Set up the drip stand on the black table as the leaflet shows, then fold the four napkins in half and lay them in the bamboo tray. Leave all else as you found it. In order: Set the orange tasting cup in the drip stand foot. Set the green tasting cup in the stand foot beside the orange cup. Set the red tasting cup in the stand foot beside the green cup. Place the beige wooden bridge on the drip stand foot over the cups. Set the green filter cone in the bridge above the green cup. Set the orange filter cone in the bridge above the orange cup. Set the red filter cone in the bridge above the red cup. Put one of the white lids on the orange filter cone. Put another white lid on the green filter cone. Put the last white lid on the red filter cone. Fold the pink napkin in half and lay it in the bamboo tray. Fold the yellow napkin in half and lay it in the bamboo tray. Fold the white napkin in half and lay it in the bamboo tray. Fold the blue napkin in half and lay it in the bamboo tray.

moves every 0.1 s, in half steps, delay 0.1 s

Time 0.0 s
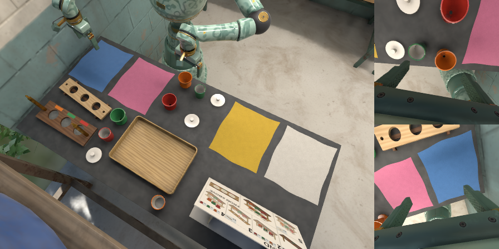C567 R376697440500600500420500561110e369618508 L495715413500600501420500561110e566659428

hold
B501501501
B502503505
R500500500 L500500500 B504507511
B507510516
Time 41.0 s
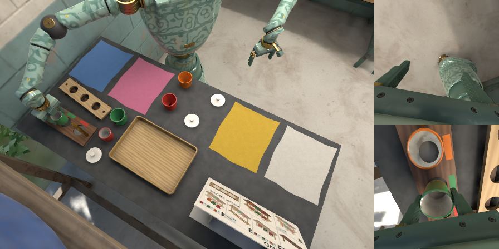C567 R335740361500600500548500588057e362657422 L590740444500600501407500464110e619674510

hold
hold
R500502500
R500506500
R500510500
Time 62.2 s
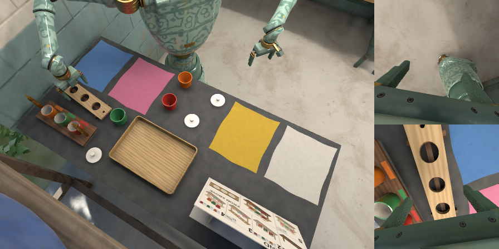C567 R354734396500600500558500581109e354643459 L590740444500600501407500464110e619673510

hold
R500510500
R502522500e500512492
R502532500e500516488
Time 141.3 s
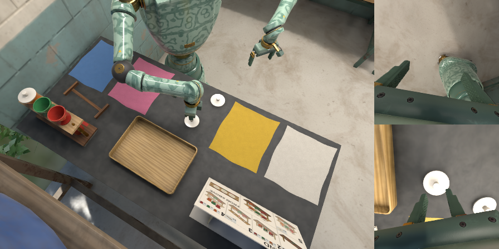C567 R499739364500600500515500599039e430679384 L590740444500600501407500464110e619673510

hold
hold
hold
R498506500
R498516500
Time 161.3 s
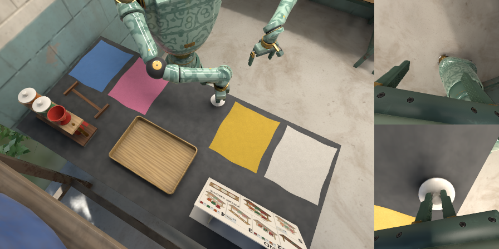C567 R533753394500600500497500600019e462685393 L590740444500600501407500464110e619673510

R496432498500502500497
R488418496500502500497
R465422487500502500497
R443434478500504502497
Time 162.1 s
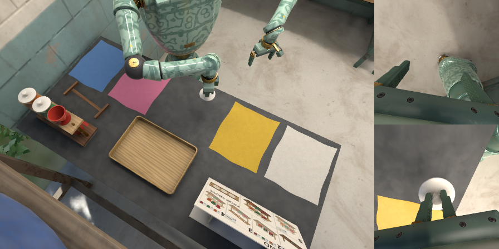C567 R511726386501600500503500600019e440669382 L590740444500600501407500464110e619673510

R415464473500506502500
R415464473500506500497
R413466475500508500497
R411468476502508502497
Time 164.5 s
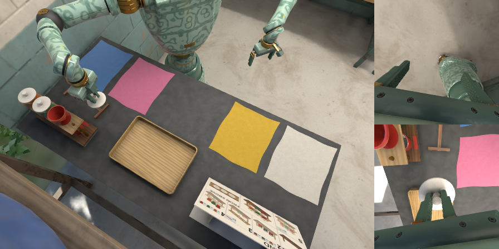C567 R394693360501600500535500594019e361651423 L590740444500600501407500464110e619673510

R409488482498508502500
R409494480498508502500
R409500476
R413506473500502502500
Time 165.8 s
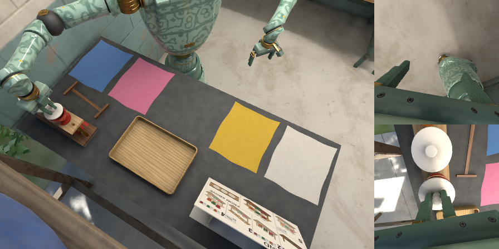C567 R354698350500600500540500592019e362651422 L590740444500600501407500464110e619673510

R502504500
R502508502500500498500
R502510502
R500508500
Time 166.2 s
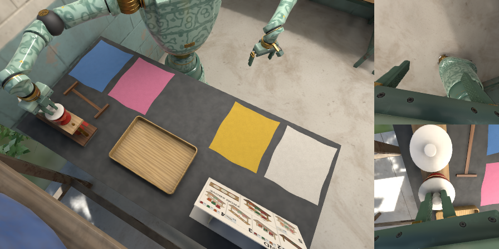C567 R354700350500600500540500592019e362651422 L590740444500600501407500464110e619673510

R500506500
R500504502
R500504502
R500504500
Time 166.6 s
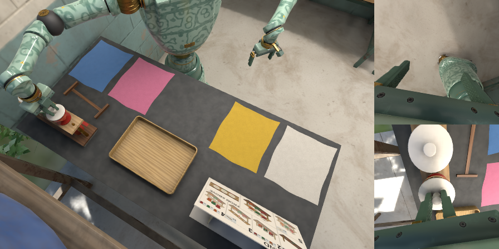C567 R354701350500600500540500592019e362651422 L590740444500600501407500464110e619673510

R500504500
R500504500
R500504502
R500504502
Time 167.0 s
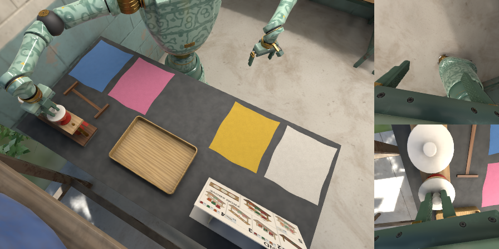C567 R354703350500600500540500592019e362651422 L590740444500600501407500464110e619673510

R500506500
R500498500
hold
hold
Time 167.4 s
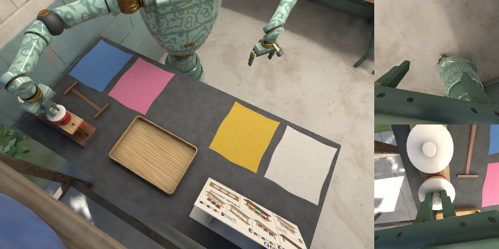C567 R354703350500600500540500592019e362652422 L590740444500600501407500464110e619673510

hold
hold
hold
R500500500500500500517
hold
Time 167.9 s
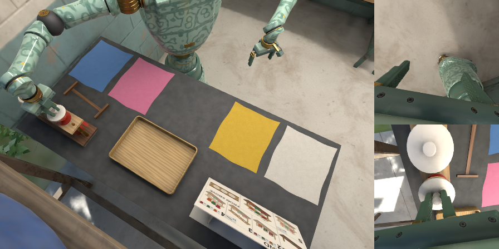C567 R354703350500600500540500592024e362652422 L590740444500600501407500464110e619673510

hold
hold
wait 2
R498492502
R498486502
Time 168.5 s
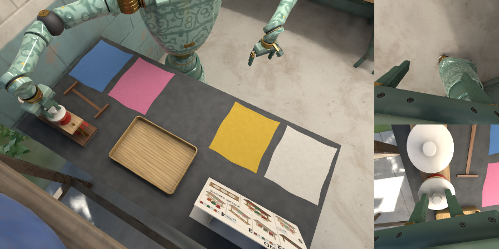C567 R354702350500600500540500592036e362651422 L590740444500600501407500464110e619673510

R500480502
R500474500
R500470500
R500470500
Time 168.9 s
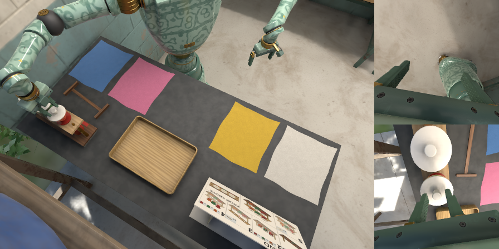C567 R354696350500600500540500592036e362651421 L590740444500600501407500464110e619673510

R500482502
R500494502
hold
hold
R518498503500498500503 L488494492500508500500
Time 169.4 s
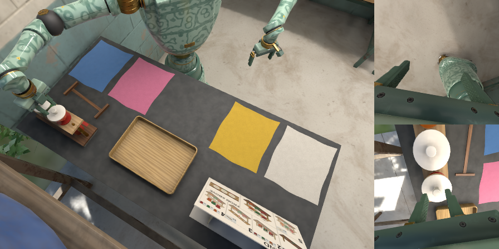C567 R354694350500600500540500592036e362651421 L590740444500600501407500464110e619673510

R538498508500494500507 L471486481500516500495
R555498514500488500500 L455480472500524500500
R569496517500486500505 L443476464500530500493
R577498519500484500500 L436474460500534500500
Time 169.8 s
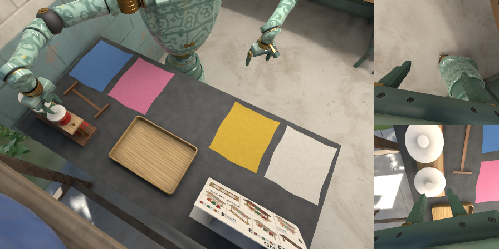C567 R364694352500600500534500594048e361650424 L583737440500600501403500478101e618679501

R577498521500484500503 L434476463500534500496
R577500523500484498500 L432476463500534500500
R577502525500484498500 L432478463500532500497
R577504525500482500500 L432480463500532500500
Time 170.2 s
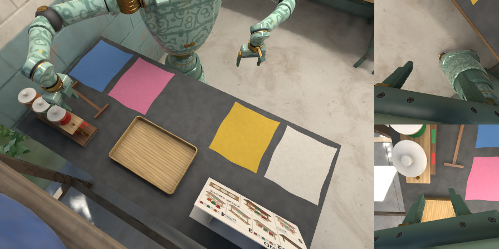C567 R381694357500600499522501597051e360650426 L568731431500600501400500504094e614684484

R577508525500482498505 L431482465500534500496
R575512525502482498500 L431484465500534502500e463512425
R575514527502482500500 L429484465500534502497e457512428
R573518527500482500500 L427488465500534500500e455508428
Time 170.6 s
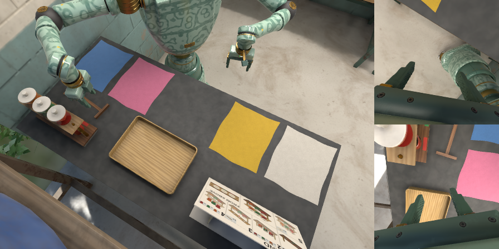C567 R398696362500600500508501600056e361651424 L552727423500600501404500530087e606686466

R571520525500482498505 L427490467498532500497e451506432
R571524527500482498500 L427490467498532500500e447506436
R569526527500484498500 L427490467500534500497
R569530527500484498500 L423492469500534502500
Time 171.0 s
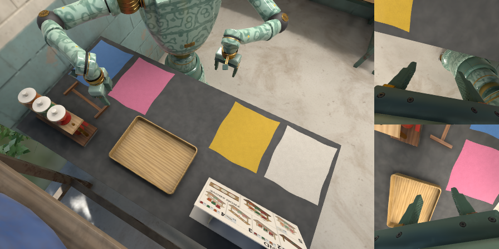C567 R414701368500600499495501600061e364652419 L536725415501600501415500553081e593686451

R565532527502484500504 L423492469498532502497
R565534527502482500500 L421494469498534500500e428508451
R565536527500482498500e523508467 L421494469500534500497e424510457
R563536528500484498500 L419494471500532502500e422506463
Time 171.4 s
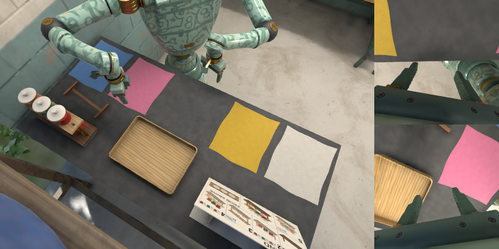C567 R429709374500600500482500598065e368655412 L518724408501600501432500574075e578687440

R563538530500484500504 L417494471498532502497e419506467
R561542530500484500500 L417496473498534500500e421498469
R557540528500484498500 L419496473498532500500e425488471
R545532524500488498500 L433496477498526502500
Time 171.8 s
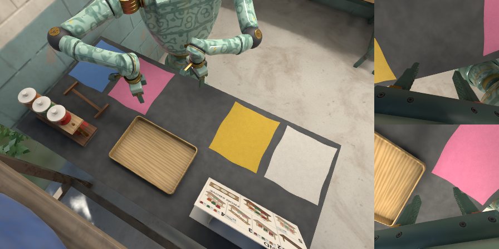C567 R443718380500600500470500595069e376659403 L500723402501600501453500588072e560686432

R533524519500492500500 L451498486498518502500
R516512509500496500500 L478500493498510500500
hold
L500500502500500502500
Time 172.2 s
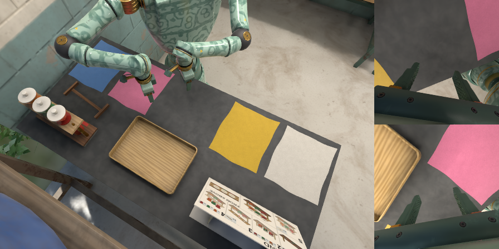C567 R449723383500600500464500593069e379661401 L491723399501600500465500594072e553685431

hold
hold
B501501495
B502504485
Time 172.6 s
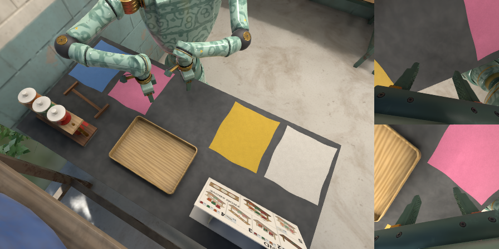C567 R449722383500600500465500594069e378661401 L491723399500600500464500593072e553686431

B503507474
B504509464
B505511455
B506514447
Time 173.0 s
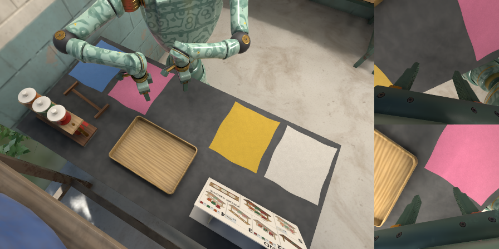C567 R442722386500600500473500596069e373661413 L486723399500600500473500596072e550686423

B507516440
B509517434
B509518428
B509519425
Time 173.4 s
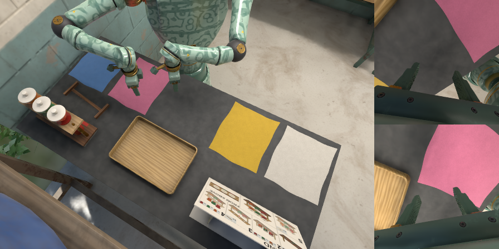C567 R428722396500600500495500600069e367661436 L474723399500600500495500600072e543686410

B510519423
R502498502 B510519423
B510519424
B510519426
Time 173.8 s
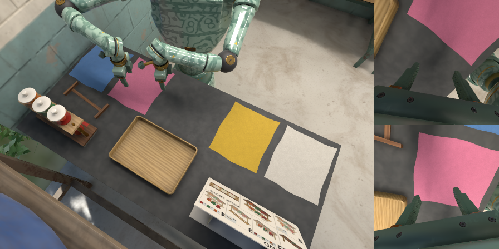C567 R416722411500600500519500598069e366661463 L461723402500600500519500598072e531686397

B509518429
B508516435
B507514443
R500500500 B506513450
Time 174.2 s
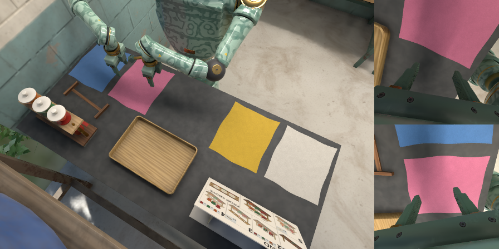C567 R410722423500600500537500593069e370661486 L452723407500600500536500593072e518686388

B505511458
B504508467
B502506478
B501503489
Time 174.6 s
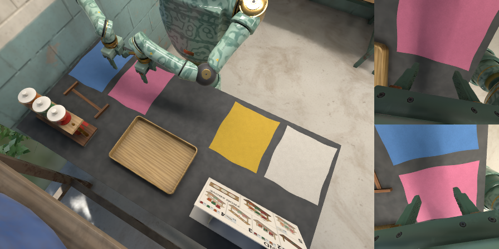C567 R407722432500600500548500588069e375661497 L446723411500600500547500588072e511686384

hold
hold
hold
hold
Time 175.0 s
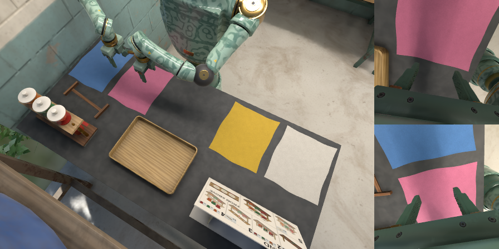C567 R406723433500600500549500587069e375661498 L446723411500600500548500588072e511686384

R502514502 L502516500
R502534502 L500534500
R500552500 L500552498
R500566500 L500566498
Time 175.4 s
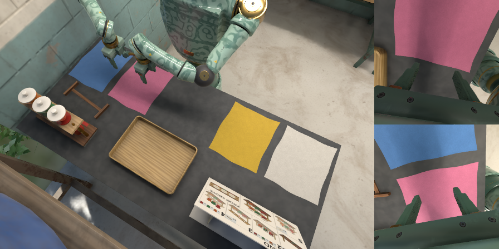C567 R407728433500600500549500587069e375663497 L446728411500600500548500588072e512691386

R502572502 L502572498e515554533
R502574502 L502574500498500500500
R502572502 L500574500
R500568502 L500570500
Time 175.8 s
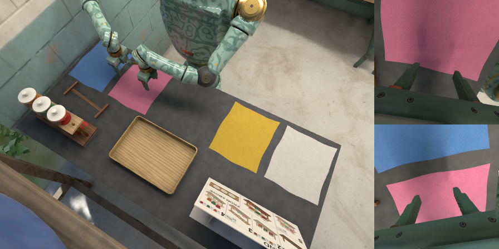C567 R407744433500600500549500587069e376670496 L446744411501600500548500587072e515701394

R500556500 L500556500
R500540500 L500538500
R500520500 L502520500
hold
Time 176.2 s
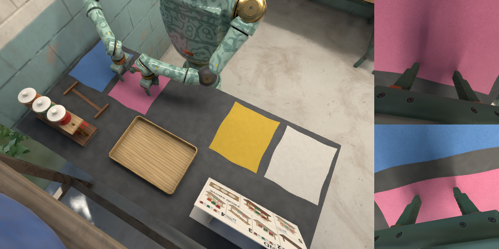C567 R407756433500600500549500587069e378674494 L446756411500600500548500587072e517705396

R502498500
hold
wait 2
L500500502
R500502500 L500504502
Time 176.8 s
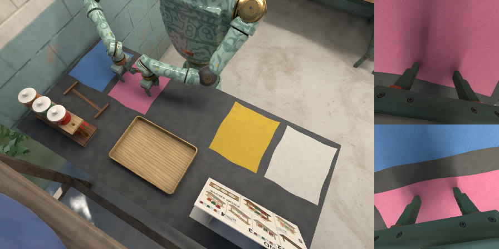C567 R407756433500600500549500587069e378674494 L446756411500600500548500588072e517705396

R500504500 L500506500
R500504502 L500504500
R500504502 L500504500
R500504500 L502504502
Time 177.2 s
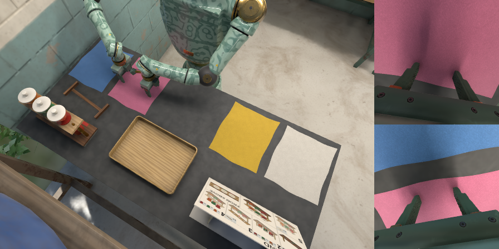C567 R407757433500600500549500587069e378675494 L446757411500600500548500587072e517705397

R502504500 L502504502
R502504500 L500504500
R500504500 L500506500500500500497
R500506500
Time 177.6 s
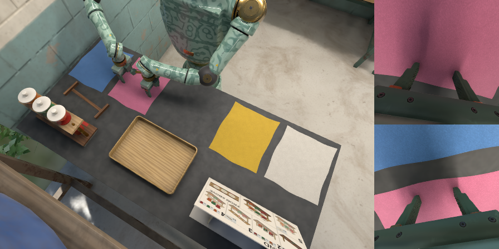C567 R407757433500600500549500587069e378675494 L446758411500600500548500587070e517705397

hold
hold
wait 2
R500506500500500500493 L500504498500500500492
hold
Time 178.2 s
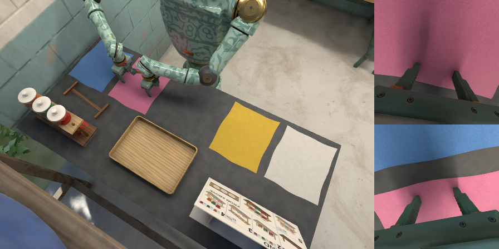C567 R407758433500600500548500587069e378675494 L446758411500600500549500587068e517705397

R500504500
R500504502
R500504502498500500493 L500506500500500500494
hold
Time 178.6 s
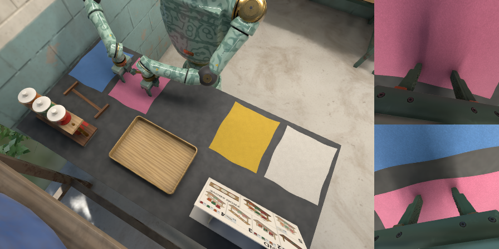C567 R407758433500600500548500588056e378675494 L446758411500600500549500587056e517705397

R498504500500500500500 L502504500
hold
R498504500500500500493 L500504500498500500492
hold
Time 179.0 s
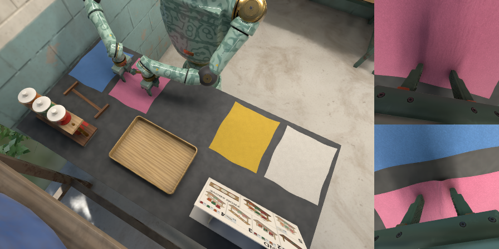C567 R407758433500600500548500588049e378675494 L446758411500600500549500587049e517706397

L500506498500500500503
hold
R500506500500500500494 L502504500500498500490
L502504500498498500490
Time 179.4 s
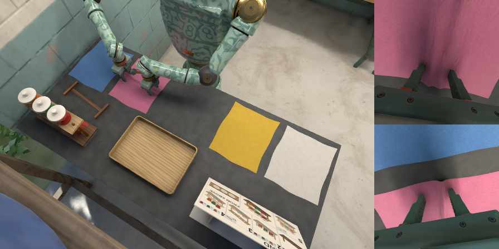C567 R407758433500600500548500588044e378675494 L446758411500600500548500587051e517706397

R500504500
L500506498500500500503
R500504500498500500492 L500506498500500500496
L500504500
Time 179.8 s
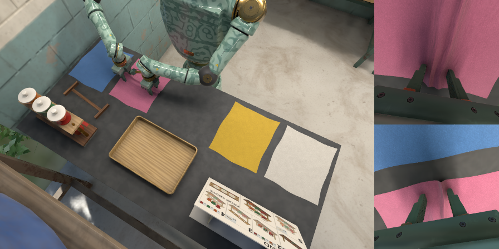C567 R407758433500600500548500588036e378675494 L446758411500600500548500588044e517706397

R498504500500500500500
R498506500500500500503
R498504500500500500494 L500504498500500500491
R500504502500500500490
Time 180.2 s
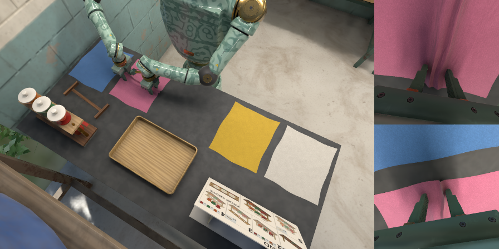C567 R407758433500600500548500588038e378675494 L446758411500600500548500588029e517706397

R500506500500500500490 L502506498498500500503
R500506500500500500503
R500504500500500500495 L500504498500500500493
L502504500500500500490
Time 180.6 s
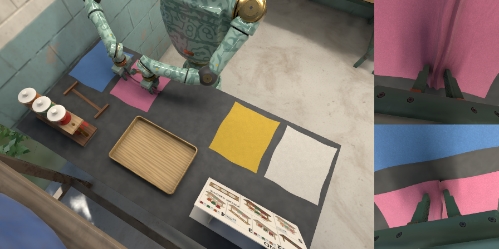C567 R407758433500600500548500588030e378675494 L446758411500600500548500588032e517705397

hold
L502506498500500500503
R498506500500500500492 L502506498500500500496
hold
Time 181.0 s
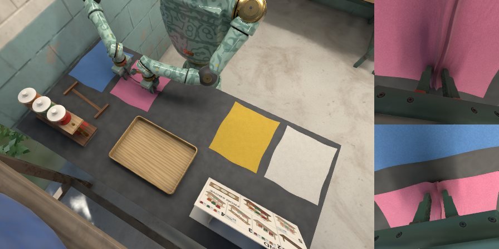C567 R407758433500600500548500588017e378675494 L446758411500600500548500588024e517706397

hold
R498504500
R500504500500500500493 L500506498500500498492
hold
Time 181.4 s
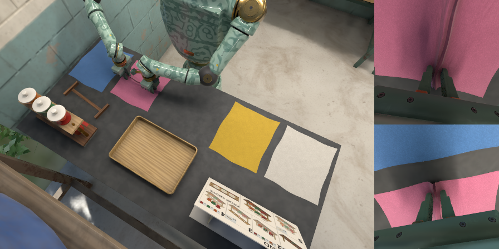C567 R407758433500600500548500588011e378675494 L446758411500600500548500588011e517705397

L502504498
hold
R500506502500500500496 L502504500498500500496
L502506500
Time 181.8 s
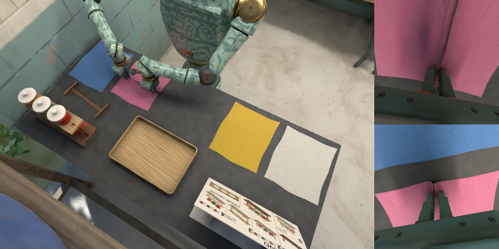C567 R407758433500600500548500588004e378675494 L446758411500600499548500588004e517706397

R498504502500502500503 L502506498500500500504
hold
R500506502500500500495 L502506500500500500495
L502504500
